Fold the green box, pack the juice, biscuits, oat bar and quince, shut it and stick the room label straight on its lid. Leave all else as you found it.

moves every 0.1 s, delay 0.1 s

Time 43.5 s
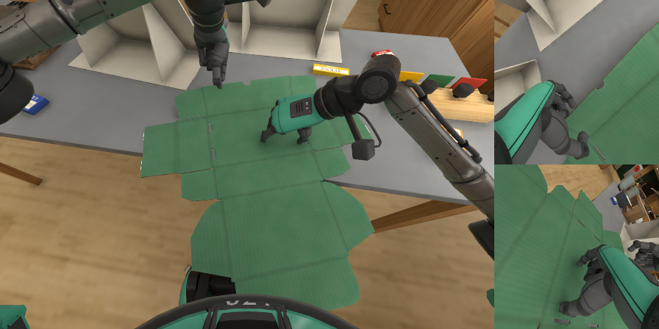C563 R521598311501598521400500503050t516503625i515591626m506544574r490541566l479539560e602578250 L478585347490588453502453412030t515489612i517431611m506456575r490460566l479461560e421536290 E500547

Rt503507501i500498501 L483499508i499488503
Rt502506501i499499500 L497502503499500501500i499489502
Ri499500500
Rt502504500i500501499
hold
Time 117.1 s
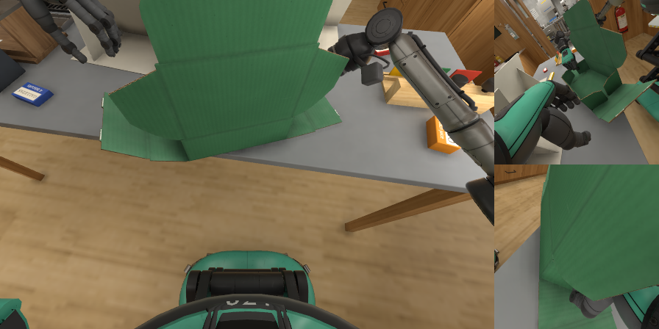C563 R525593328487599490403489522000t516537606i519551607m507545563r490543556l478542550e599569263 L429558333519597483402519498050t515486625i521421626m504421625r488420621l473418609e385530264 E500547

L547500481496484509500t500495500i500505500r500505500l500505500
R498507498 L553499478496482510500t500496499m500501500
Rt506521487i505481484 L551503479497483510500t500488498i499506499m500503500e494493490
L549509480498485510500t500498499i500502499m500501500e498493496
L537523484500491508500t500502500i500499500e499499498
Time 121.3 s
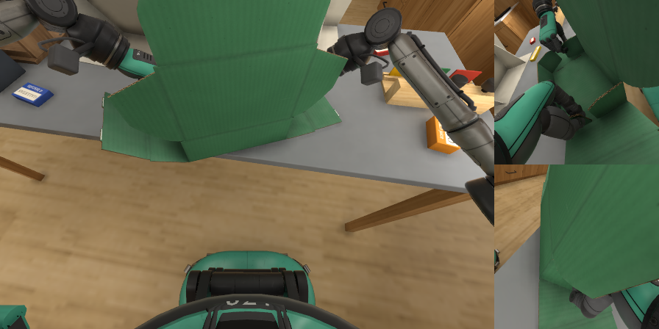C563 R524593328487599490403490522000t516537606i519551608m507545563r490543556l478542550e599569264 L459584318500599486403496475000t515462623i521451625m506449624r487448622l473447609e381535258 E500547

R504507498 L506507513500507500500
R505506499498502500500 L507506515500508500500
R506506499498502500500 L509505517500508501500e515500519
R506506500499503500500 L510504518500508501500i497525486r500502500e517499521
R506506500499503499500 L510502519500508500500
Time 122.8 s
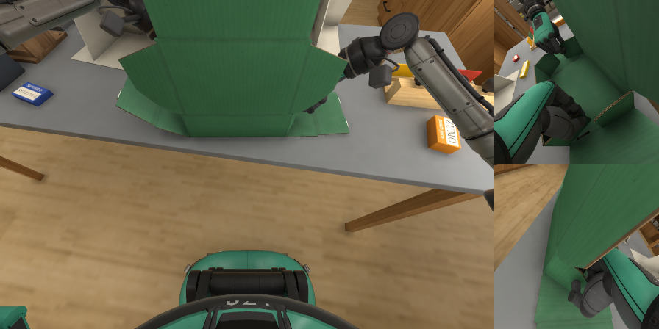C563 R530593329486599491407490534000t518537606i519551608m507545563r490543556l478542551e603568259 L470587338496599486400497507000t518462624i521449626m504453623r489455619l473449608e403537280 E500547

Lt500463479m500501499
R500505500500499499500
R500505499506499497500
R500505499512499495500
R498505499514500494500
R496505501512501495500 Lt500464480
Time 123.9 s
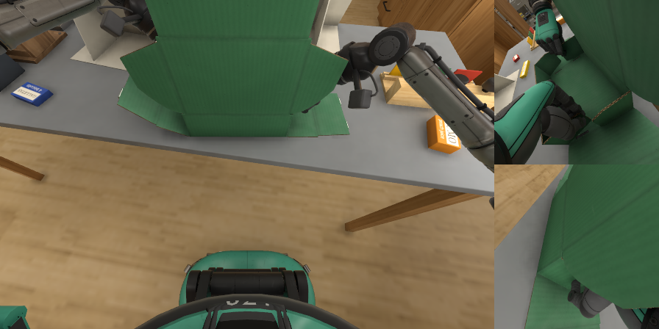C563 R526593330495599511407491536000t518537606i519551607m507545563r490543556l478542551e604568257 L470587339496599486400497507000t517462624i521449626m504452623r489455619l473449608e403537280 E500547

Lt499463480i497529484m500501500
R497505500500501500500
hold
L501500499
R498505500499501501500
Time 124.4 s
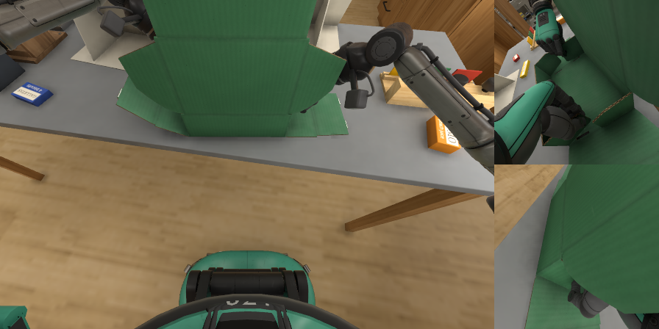C563 R526593331495599511407491536000t518536606i519551607m507545563r490543556l478542551e604569258 L470587339496599486400497507000t517462624i521449626m504452623r489455619l473449608e403537280 E500547

R499505499496504502500
R500506499492508503500
R500506500489507503500
R500507500487504504500
R500507499488502504500 Lt498463480
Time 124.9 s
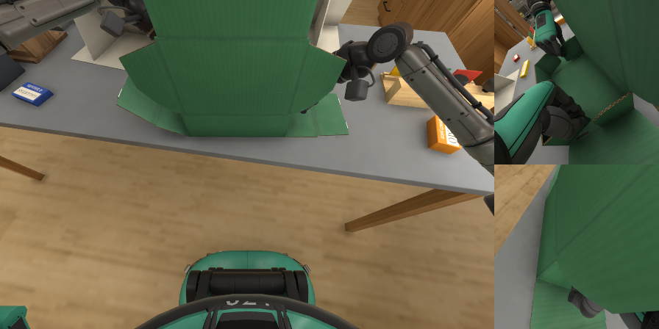C563 R526593330490599499410491544000t518536607i519551607m507545563r490543556l478542550e603569259 L470587339496599486400497507000t517462624i521449626m504452623r489455619l473449608e403537280 E500547

R500507499491501503500
R498507500494500502500
Rt505522484 Li497530483m501500500
R498507500496500500500
hold
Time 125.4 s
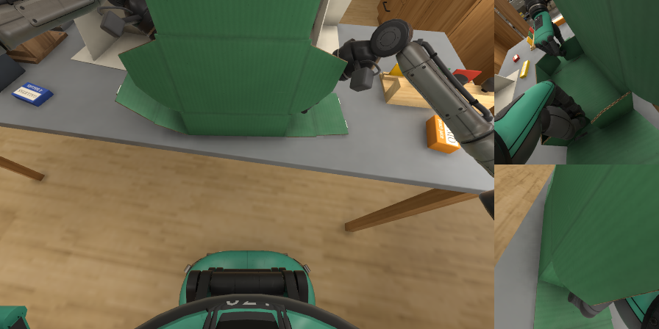C563 R526593330487599494411491545000t518536607i519550607m507545563r490543556l479541550e602569259 L470587339496599487400497507000t517462624i521449626m505452623r489455619l473449608e403537280 E500547

hold
Lt498472487i498523489m500500501
Ri504482485 L500500500t498490497i499508497m499500500
Lt500501500i500499500m500499500r500499500l500499500
Li500498500r500498500l500498500
Lt500501499i500498500m501497500r500497500l500497500
Lt500501499i500498500m500497500r500497500l500497500
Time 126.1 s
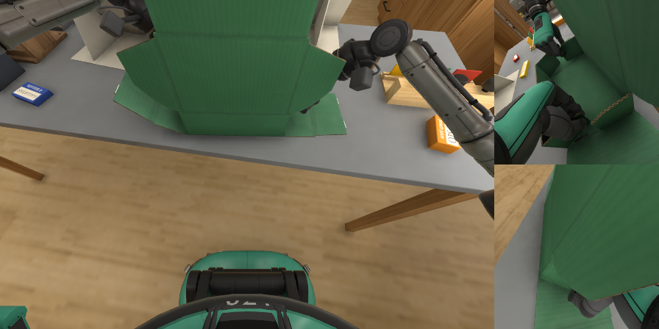C563 R526593330487599493411491545000t518536607i520550607m507545563r490543556l478542550e602569259 L470587338496599486400497507001t517465624i520447626m505451624r489454619l474448608e403537280 E500547

Lt500504499i500493500m500493500r500492501l499493500
Lt499510500i500487499m500487501r499485502l498489501
Lt499514501i500484500m499482502r499482502l499487501
Lt499516501i500482500m499482502r499480501l499483501
Lt499514500i500485500m499483501r500481501l499485501
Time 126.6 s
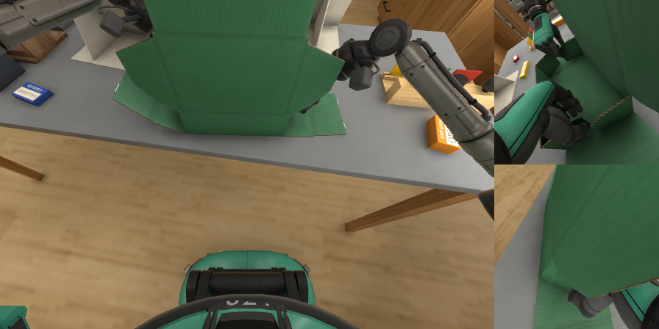C563 R526593330487599493411491545000t518537607i520550607m507545563r490543556l478542550e602569260 L470587338496599486400497508029t516477624i520432626m505434625r488436621l472434609e403537280 E500547

Lr500488500l500486500
Lr500493500
Lt500502500
hold
hold
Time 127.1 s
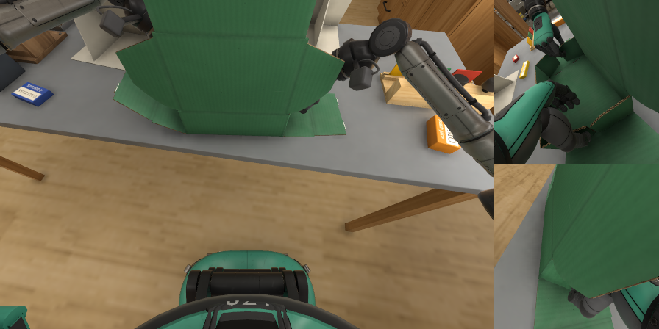C563 R526593330487599493411491545000t518537607i520550607m507545563r490543556l478542550e602569260 L470587338496599486400497508054t515489624i520420625m504420626r488420622l472417610e403537280 E500547

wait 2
L499500500
Rt504522484i504482487 L498500500
hold
L499501501
L499500501t500499500
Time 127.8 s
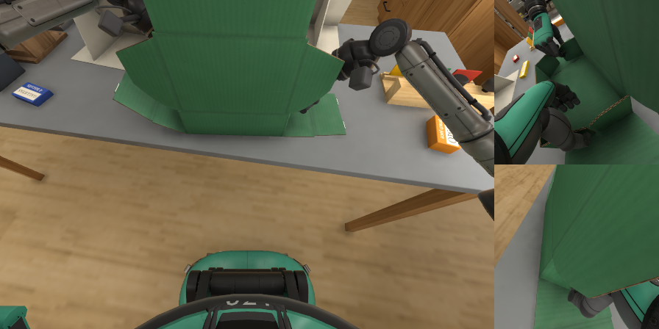C563 R526593330487599493411491545000t518537607i519550607m507545563r490543556l478542550e602569260 L469587338496599486400497508054t515489624i520420625m504420626r488420622l472417610e403537280 E500547

L498496500
L497490500t500498500
L497479499e497488498
L496468499
L496457499
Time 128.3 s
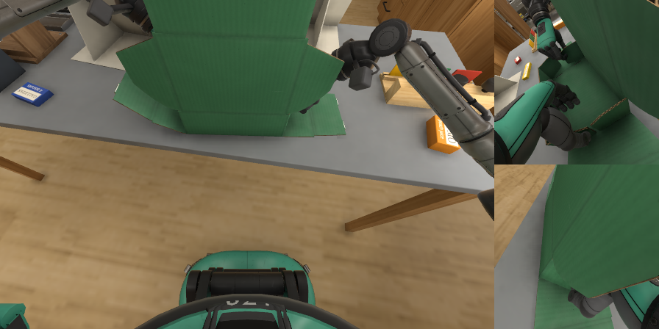C563 R526594330487599493411491545000t518537607i519550607m507545563r490543556l478542550e602569260 L468579338496599487400497508052t515487624i520420625m504420626r488420622l472417610e401534279 E500547

L496453500
L490451500500500499500
L480455500499500497500e494483495
L459471499498499494500e483492486
L440489500498498490500e476503481
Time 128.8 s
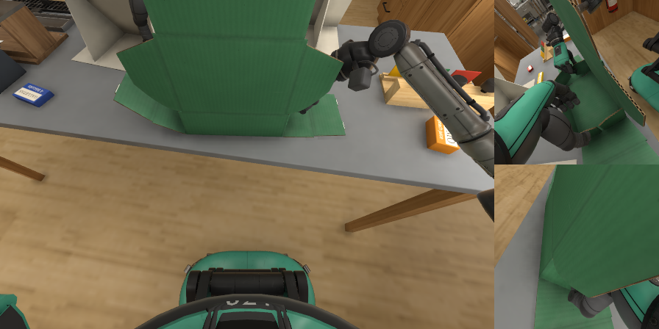C563 R526594330487599493411491545000t518537607i519550607m507545563r490543556l478542550e602569260 L461558337498599486400499508052t515487624i520420625m504420626r488420622l472417610e400527278 E500547

L430501499498497488500e473510476
Rt504523483i504483487 L428504499497497488500e479509479
L429504499497498489500e487507486
L435504499498498490500e493507494
L458503500499499493500e498503497
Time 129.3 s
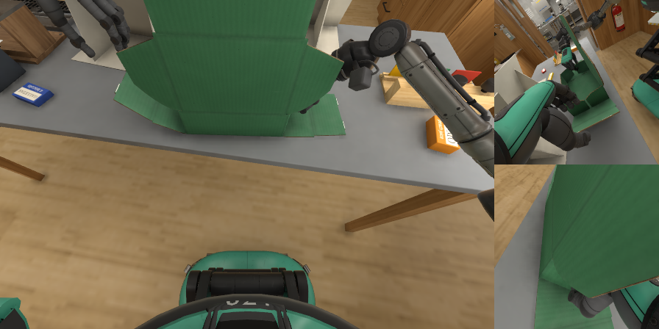C563 R526594330487599493411491545000t518537607i519550607m507545563r490543556l478542550e602569260 L424557336521596483402522502052t515487624i520420625m504420626r488419622l472417610e388531268 E500547

L483502500
hold
R500507499
L501501501499500501500
hold
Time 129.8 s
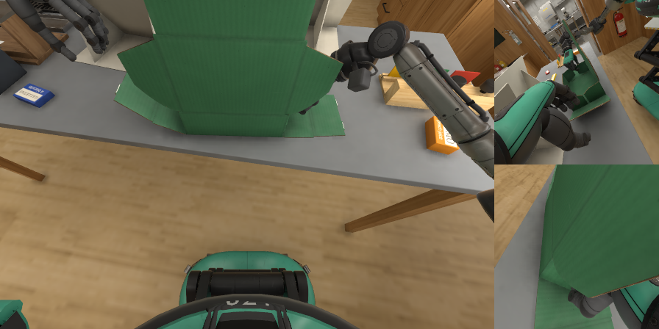C563 R526594330487599493411491545000t518537607i519550607m507545563r490543556l478542550e602569260 L420558336524596483403524502052t515487624i520420625m504420626r488419622l472417610e388531268 E500547

hold
R499508499
R499509499
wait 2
L496522504500500497500
L493542506500500493500
R499510499 L494553505500500490500
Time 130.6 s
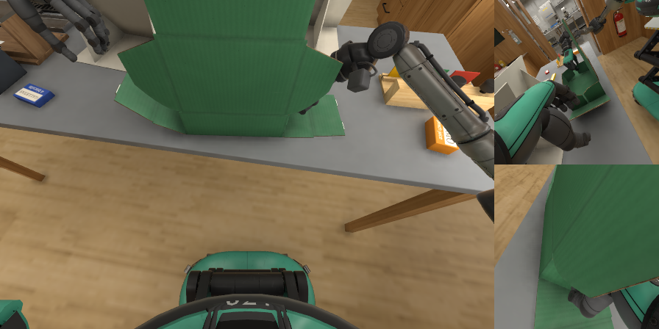C563 R526594331486599493411491545000t518537607i519550607m507545563r490543556l478542550e602570260 L419563337526595482404527502052t515487624i520420625m504420626r488419622l472417610e389535269 E500547

L500548503500500488500
R500509499t503521485i505481485 L509539501500500487500
L519528501500500486500
L529515501500500486500
L536506500499501487500
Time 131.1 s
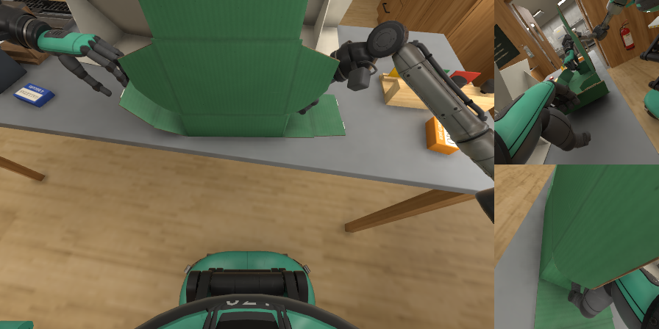C563 R526594331487599492411492545000t518537606i519551607m507545563r490543556l478542551e602570260 L424582338548586482413549502052t515487624i520420625m504421625r488420622l472417610e392546270 E500547

L540500500499501487500m500498500e503518498
L540499500499500487500e504522497
R500509499 L538500500499500487500m500499500e507525497
L536499500500500488500e509524498
L534500499500500491500e510523498
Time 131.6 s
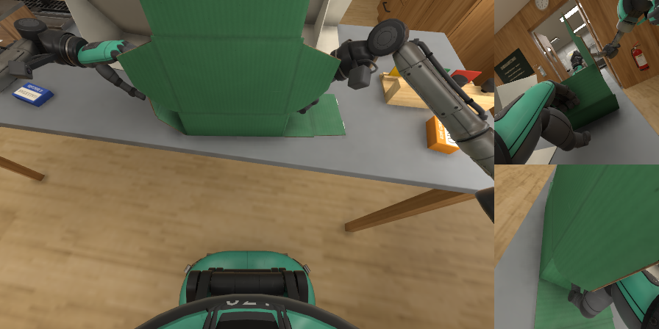C563 R526594330487599491411492545000t518537606i519551607m507545563r490543556l478542551e602569260 L442581337565574481425566501052t515487624i520420625m504419625r488420622l472417610e394554269 E500547

L534501497499501495500e508518498
L534501494498502506500
L534501492497503516500
R501509499 L533502490497503523500m500496502
L529504491496502525500
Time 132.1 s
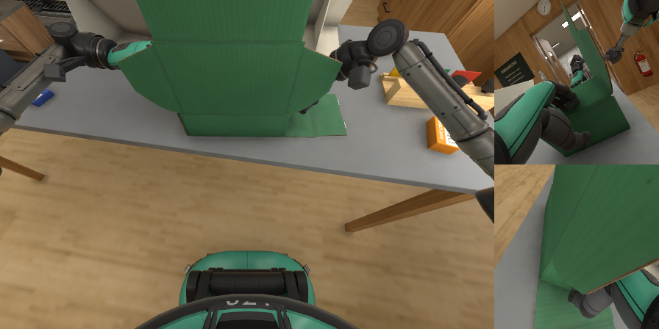C563 R526594330487599491411492545000t518536606i519550607m507545562r490543556l478542551e602569260 L458580335563574479424565502052t515487624i520420625m504421624r488420621l472417610e396559268 E500547

R500510499 L525509492496502527500m499497503
L521513493497502528500
L516522495497501530500m499498503r499500501
L512532496497501529500m500496505e509488513
L507536496496501522500r499498502
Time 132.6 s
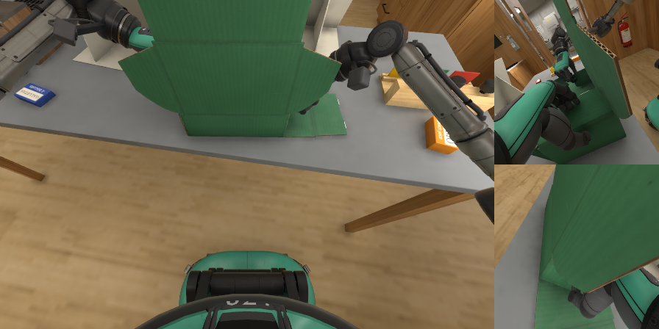C562 R526594331487599492411492545000t518536606i519551607m507545562r490543556l478542551e602570261 L468578333525594478403526501050t515487624i520420625m504425621r488423619l472417610e398550275 E500547

R500503504499500500500 L500503504499500499500m500490507r498494504
Lm499487507r498493504
R501503503 Lm499486506r499495502
Lm499491503r501500500
Lr501501499
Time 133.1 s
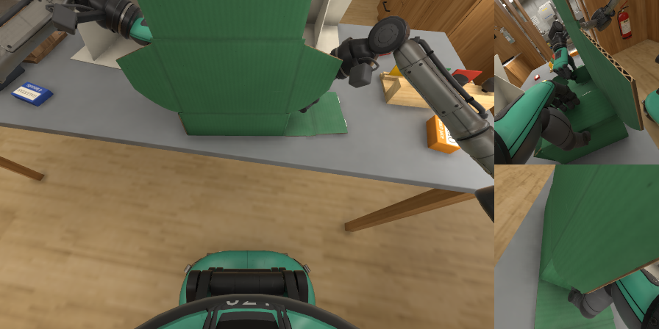C563 R526593331487599491411492545000t518536606i519550607m507545563r490543556l478542551e602569260 L468577332525595479403526501052t515487624i520420625m504420627r487418623l472417610e397550273 E500547

Lm499492501
Lr500501499
hold
Lm499495500
Lm499496500
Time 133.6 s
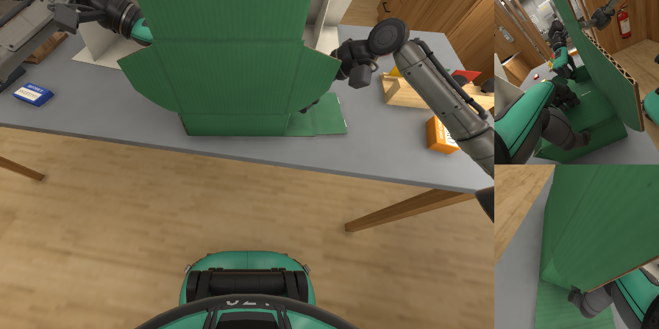C563 R526594331487599492411492545000t518536606i519550607m507545563r490543556l478542551e602569260 L468577333524595479403525501054t515487624i520420625m504417627r488419621l472417610e397550273 E500547

Lm499497500
hold
Lm499498501
L500505501m500499501
hold
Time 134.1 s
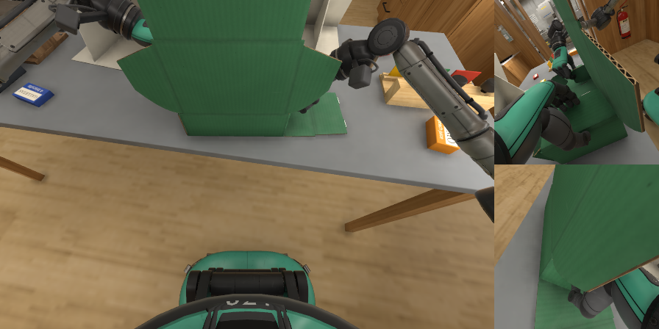C563 R526594331487599492411492545000t518536606i519550607m507545563r490543556l478542551e602569260 L468577332524595479403525501054t515487624i520420625m504417626r488419621l472417610e397550273 E500547

Lm500500501
hold
R500503501500500500500 Lm499501501
R500503501502497500500
R500503501506493501500 Lm499501501
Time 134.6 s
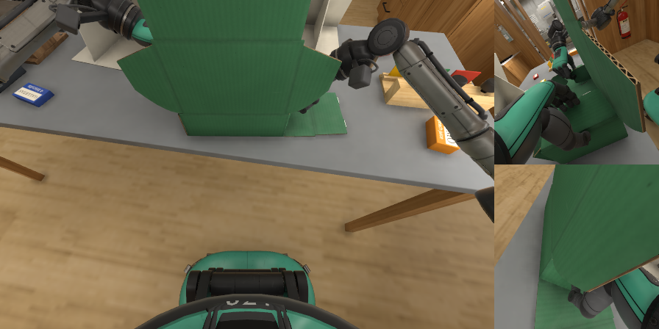C563 R526594331487599492411492545000t518536606i519550607m507545563r490543556l478542551e602569260 L468577333524595479403525501053t515487624i520420625m504417626r488419621l472417610e397550273 E500547

R500503501508491501500 Lm499502501
R501503500509490501500 Lt500499500
R501503500509489500500
R501503500509489501500 Lm499503500
R500503500509489501500
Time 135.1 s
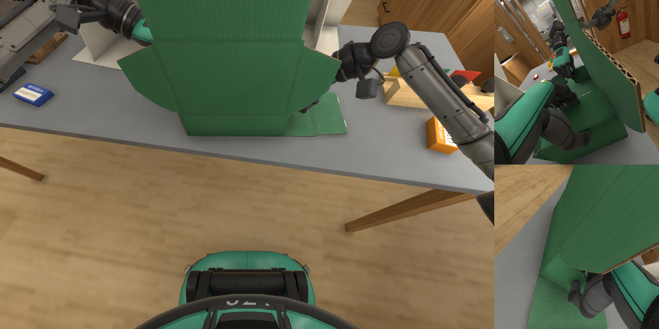C563 R526594331486599503406486529000t519536606i519550607m507545563r490543556l478542551e602570259 L468577333524595479403525502053t515487624i520420625m504418626r488419621l472417610e397550273 E500547

R500503500509489501500
R500503500509489501500 L498499501m500504500
R500504500509489501500 L496489501
R501504499507492501500 L496480501
R501504499504496500500 L496475501
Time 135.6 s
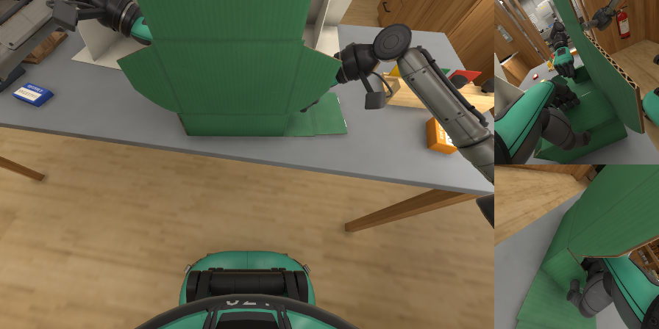C563 R525593331482597516402481507000t521537606i519551608m506545562r490543556l478542551e603571257 L468574332523595478403524501051t515487624i520420625m504421626r488419621l472417610e397548273 E500547

L497471502501500504500
R501504500 L498465504503499507500e503478507
L499461505504499510500m500498500e505473509
L499459505504499511500
L499472503503500508500m500498500
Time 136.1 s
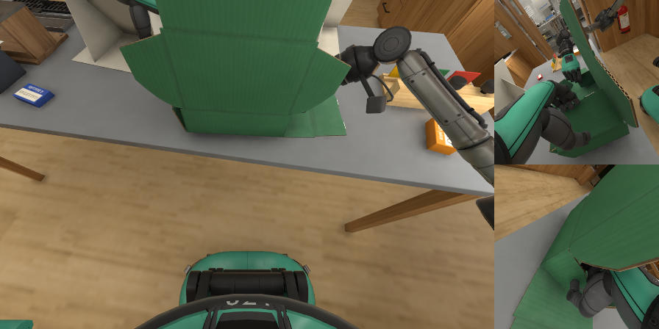C563 R526594332482597518402481505000t520537606i519550607m506545562r490543556l478542551e602571257 L466558334513598483401513501051t515487624i520420625m504421625r488420621l472417610e399539277 E500547

Rt499521485i505481484 L499486502
L499498501500500501500
hold
hold
R500503499500501498500 L502510506502501505500t500499500i501501500m500501500r500501500
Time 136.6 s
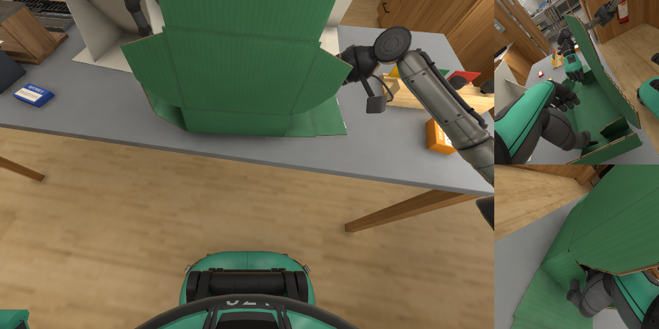C563 R526594331482597518402481505000t520537606i519551607m506545562r490543556l478542551e603571257 L465552335508598485400508501051t515486624i520420625m504420625r488420621l472417610e400536278 E500547

R500503499500502495500 L502520512505501509500t500495500i501505500m500505500r500505500l500504500
R500504499500502493500 L503526516506501512500
R501504500500502493500 L502526516506501512500t500495500i500505500m500504500r500504500l500504500
R501504499499503493500 L503525515506502512500t500492499i499504499m500502499l500503500
R501504499499503494500 L503523515506502511500t500499500i500501500m500501500l500501500
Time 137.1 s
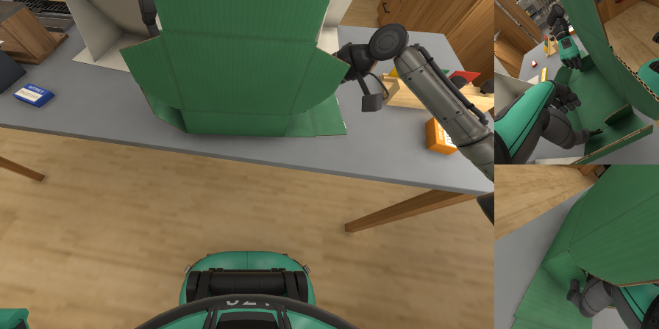C563 R526594331490598518401489508000t520537606i519550607m506545562r490543556l478542551e602570259 L466562341493599491400493503042t515482624i521425625m504425625r488424621l472421610e404536281 E500547

L502515510504501508500t500496500i500503500m500502500l500502500
R501503500500500498500 Lt500502500i500499500m500500501l500501500
Lt500502500i500499500
hold
L500502500t500498500i500502500m500504499r500502500l500502500
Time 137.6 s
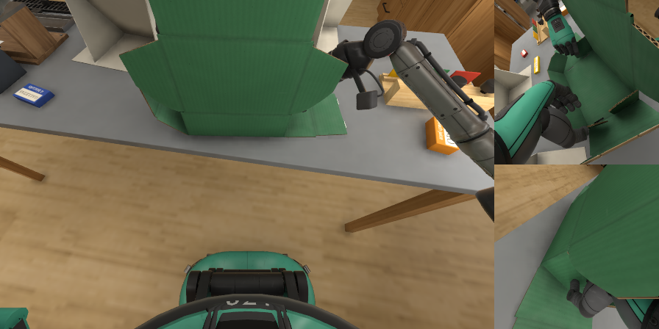C563 R526594331496598518401494511000t520537606i519550607m506545562r490543556l478542551e602569260 L466568345482598497402482504038t515480624i521426625m504426626r488425621l472423609e408536283 E500547

L499512499t500496500i500504500m500506499r500504500l500504500e494502496
L497523497501500500500i500504500r500504500
L497528498t500497500i500504500m500505500r500504500l500504500
L499527499t500497500i500504500m500504500r500504500l500505500
L500522500i500504500m500504500r500504500l500505500
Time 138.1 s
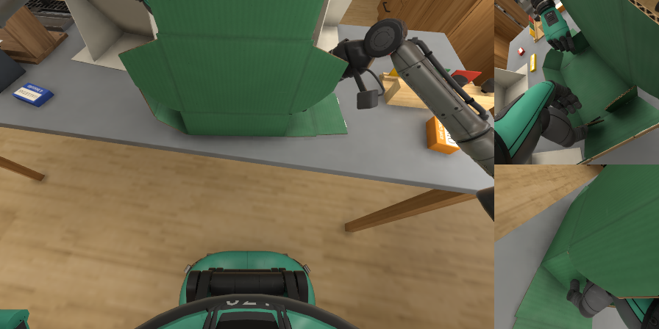C563 R526594331496598518401494511000t520537606i519550607m506545562r490543556l478542551e602569260 L465576344482598498402482503029t515476624i521431625m504433625r488430621l472428610e405540281 E500547

L500516500t500497500i500504500m500504500r500504500l500505500
L500509500t500497500i500504500m500504500r500504500l500506500
L500505500t500497500i500504500m500504500r500504500l500506500
Rt498521485i505480483 Lt500496500i500504500m500504500r500504500l500506500
Lt499496500i500505500m500504500r500504500l500506500
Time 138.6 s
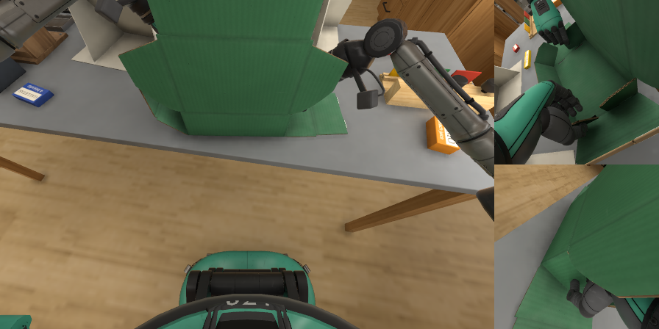C563 R526594331496598518401494511000t520537606i519550607m506545562r490543556l478542551e602569260 L465582344482598498402482503019t516472624i521437625m504439625r488436621l472437610e405542281 E500547

Lt499496500i500505500m500504500r500504500l500506500
Lt500496500i500505500m500505500r500504500l500506500
Lt500496500i500505500m500505500r500504500l500505500
Lt500495500i500505500m500505500r500504500
Lt500495500i500505500m500504500r500504500
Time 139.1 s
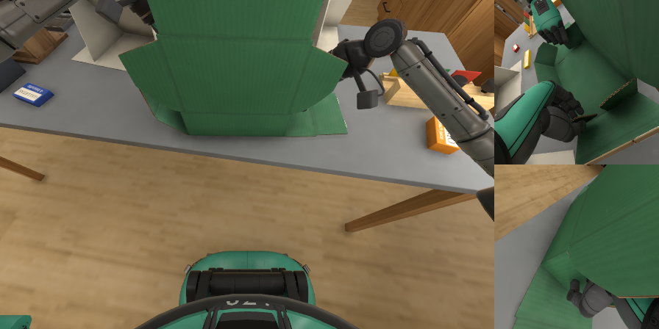C563 R526594331496598518401494511000t520537606i519550607m506545562r490543556l478542551e602569260 L465582344482598498402482503006t515466624i521445626m504446625r488443621l472446610e405542281 E500547

Lt500495500i500504500r500504500
Lt500496499i500503499m500501499r500507500l500503500
Lt501485494i499507496m501504497r500507500l500504500
Lt503476489i499512494m501507496
Lt503473487i499513493m501507496r501504498
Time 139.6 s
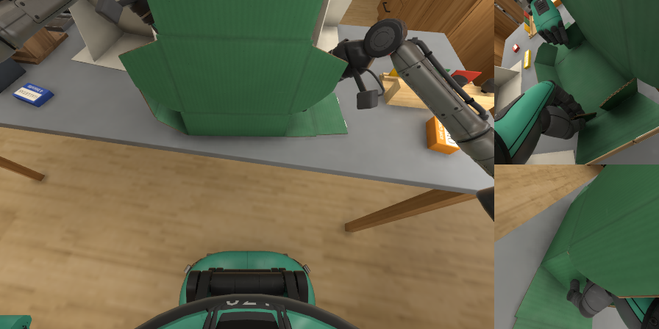C563 R526594331496598518401494511000t520537606i519550607m506545562r490543556l478542551e602569260 L465582344482598498402482504000t515462624i521449625m504448625r487450622l472450610e405542281 E500547

Lt503475489i499514494m500508497r501505497
hold
Lr501504498
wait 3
L500503497498499500500
Rt497521485 L500505493496499500500
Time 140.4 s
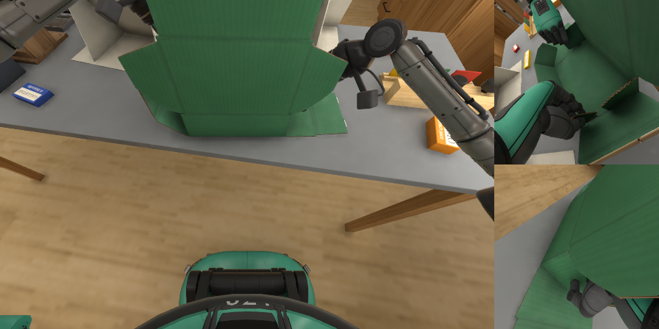C563 R526594331496598518401494511000t520537606i519550607m506545562r490543556l478542551e602569260 L465582344483598498402483504000t516462624i523449625m504449625r488450622l472451610e405542281 E500547

L500507491495499500500
L501507492494499500500
L501508493494499500500
L501508493495499500500t501474488i496515493r499500500
R500504499 L500507495
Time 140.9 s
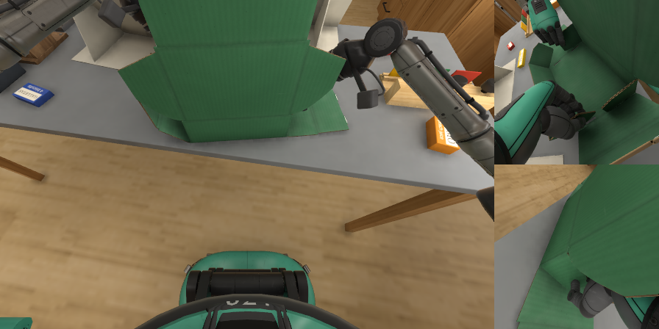C563 R526594331497598518401495511000t519537606i519550607m506546562r490543556l478542551e602569260 L465586340483598489401483503000t517462624i523448625m504451624r488453620l472451610e405544280 E500547

L500504498498500501500
Lm501505497r500501500
L499502501
hold
Rt499516489i504484487 Lt501475489m500505498r501502499
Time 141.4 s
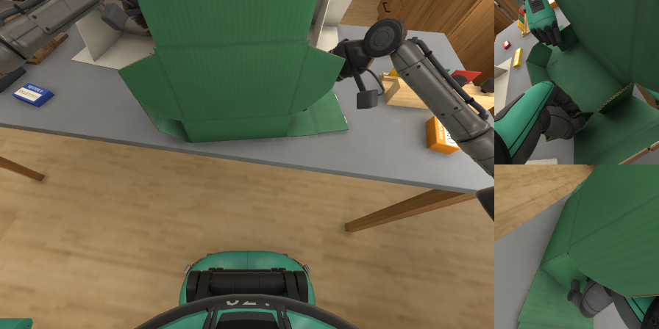C563 R526594331497598518401495511000t519537606i519550607m506546562r490543556l478542551e602569260 L465587339482598487402483504000t516461624i517448625m504450624r487453621l472451610e405544280 E500547

R500501497502500500500t499506497i501494496 L499503501
R500499495503500500500t500499500i500500501 L499504501
R500497493504500500500i500501500 L499505501
R500497493504499500500t501498500i500502501
R500497494504499501500t500497500i499503500m500500501 Lt500476489r500501500
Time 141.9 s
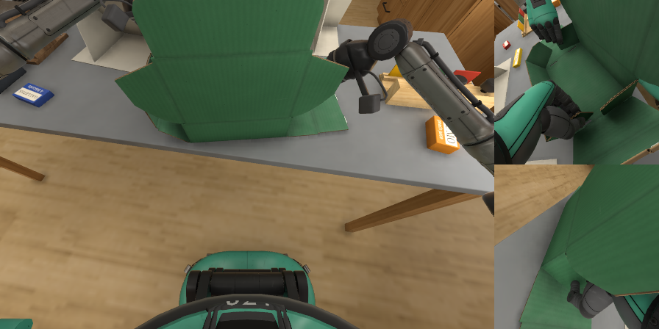C563 R526592330497597522401494511000t519535607i519551608m506545562r490543556l478542551e603569259 L465587339482598487402483504000t516461624i517448625m504450624r488453620l472451610e405544280 E500547

R501497495503500501500t500494501i499508500m500500502r500499501l500499501
Rt499490500i499513500m500500505r500499502l500500503
R501500499t498488501i498516500m500497508r500498506l501498505
R501501500t497487501i498517499m500499509r500499504l500499503
R501501500t496485509i497517505m500498510l501498504 Lt499476489i503516493
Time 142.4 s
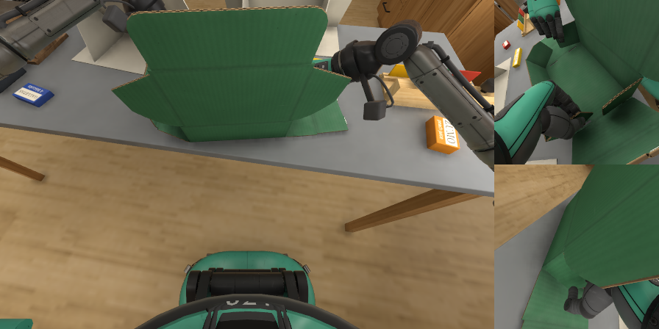C563 R526590328496596526401493511017t518523607i517567608m506543566r490541560l478540555e605568256 L465587339482598487402483504000t516461624i517448625m504450624r488453621l472451610e405544280 E500547

Rt497490506i498512506m500499510r500498503
Rt498495503m499501510r500498503l501499503
Rt499499499i500502501m499503509r500499503
Rt500500499l500500502
Rr500501501 Lt498476489i503517492m501504499r500502499
